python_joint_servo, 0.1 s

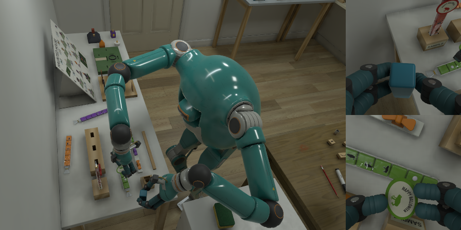R joints 116 22 -80 71 -85 86 151, 509 88 73, 0 -1 -100, -22 97 -1, 26, tips 0 -24 130, 12 18 131, -12 19 131. L joints 38 71 8 127 -104 75 -77, 509 271 172, 59 -38 -72, -54 -84 0, 17, tips 0 17 145, 12 -18 147, -12 -18 146. Torso joints 408. Base. Camera 714 620 1040, -42 -53 -74, -85 51 11
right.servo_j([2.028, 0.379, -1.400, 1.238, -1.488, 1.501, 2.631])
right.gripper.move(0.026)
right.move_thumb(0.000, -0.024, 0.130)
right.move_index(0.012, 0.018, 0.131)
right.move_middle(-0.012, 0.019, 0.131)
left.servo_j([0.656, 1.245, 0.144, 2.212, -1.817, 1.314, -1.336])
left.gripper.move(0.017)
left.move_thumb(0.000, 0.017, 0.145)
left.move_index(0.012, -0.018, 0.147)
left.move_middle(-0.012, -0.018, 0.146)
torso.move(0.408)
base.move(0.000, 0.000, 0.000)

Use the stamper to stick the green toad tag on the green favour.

right.servo_j([2.042, 0.334, -1.402, 1.138, -1.478, 1.504, 2.867])
right.gripper.move(0.012)
right.move_thumb(0.000, -0.020, 0.128)
right.move_index(0.012, 0.015, 0.129)
right.move_middle(-0.012, 0.016, 0.129)
left.gripper.move(0.003)
left.move_thumb(0.000, -0.011, 0.130)
left.move_index(0.012, 0.006, 0.137)
left.move_middle(-0.012, 0.006, 0.136)
